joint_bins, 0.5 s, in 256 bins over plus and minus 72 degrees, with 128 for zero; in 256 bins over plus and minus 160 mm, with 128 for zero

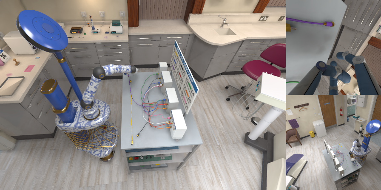R joints -22 26 11 91 47 45 -75, 499 418 976, 7 71 -70, 20 68 71, 26, tips 0 28 103, 15 9 146, -15 9 146. Torso joints 410. Base. Camera 496 -793 1968, 6 65 -75, 100 -7 2

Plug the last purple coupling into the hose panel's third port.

132 129 137 134 126 136 98 47 128 128 128 128 128 128 128 128 128 128 128 128 128
